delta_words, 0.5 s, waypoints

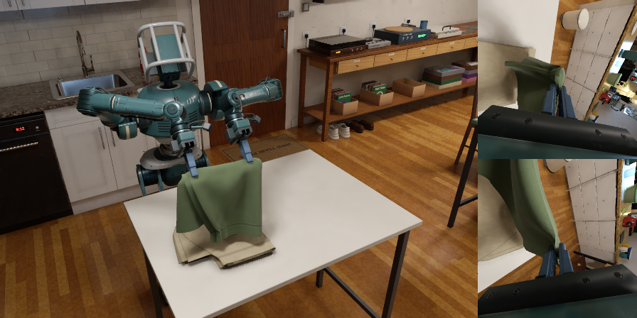R -159 596 1025, 28 75 -61, 31 -67 -68, 8. L 13 596 1108, 28 74 -61, 30 -68 -68, 7. Base. Camera 1722, -1 47 88, 100 3 0

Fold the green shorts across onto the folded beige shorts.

R right 28 down 2 near 61 tipnear 7 tipright 3 close 2 L right 28 down 2 near 61 tipnear 7 tipright 3 close 2 B500500500
